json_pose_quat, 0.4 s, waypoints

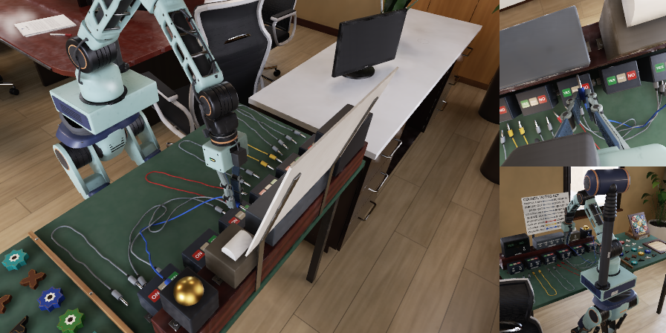R 617 -43 147, 16 0 -99, -2 -100 0, 12. Base. Camera 1016 -535 833, -43 60 -67, 79 61 3
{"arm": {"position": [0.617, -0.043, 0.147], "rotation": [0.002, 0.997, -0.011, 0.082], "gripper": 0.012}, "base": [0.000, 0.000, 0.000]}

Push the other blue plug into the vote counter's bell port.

{"arm": {"position": [0.628, -0.045, 0.148], "rotation": [0.002, 0.996, -0.007, 0.086], "gripper": 0.000}}
